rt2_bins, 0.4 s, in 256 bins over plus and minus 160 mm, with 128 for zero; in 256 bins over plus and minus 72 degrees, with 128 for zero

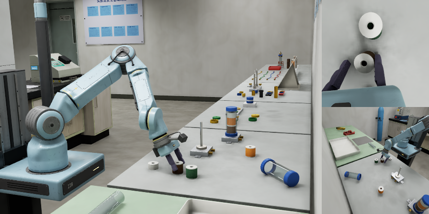R 534 97 30, 46 -3 -89, -6 -100 0, 62. Camera 967 -1145 498, -35 92 -18, 93 36 -3

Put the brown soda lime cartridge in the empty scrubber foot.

0 127 129 128 128 128 128 123
